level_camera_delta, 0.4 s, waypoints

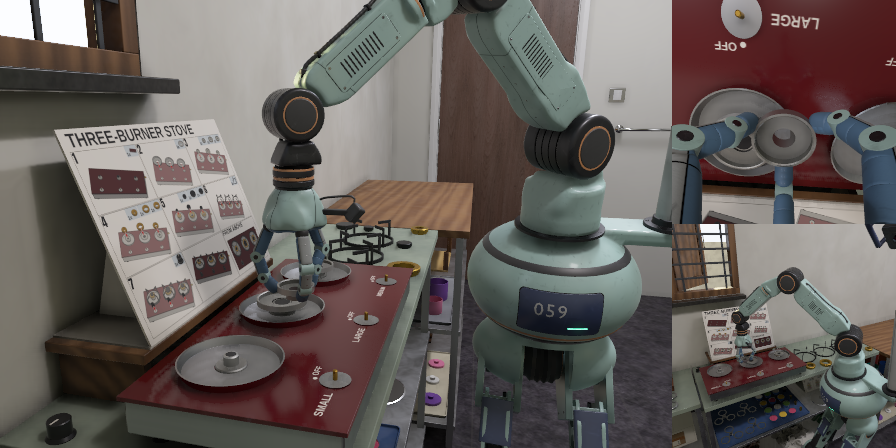R -61 269 754, 0 100 1, -64 0 -77, 50, tips 0 -33 146, 29 17 146, -28 16 146. Base. Camera 408, 0 23 97, 100 0 0

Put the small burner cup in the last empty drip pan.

R448498414499500501485t500512496i484491494m516491494 B500500500
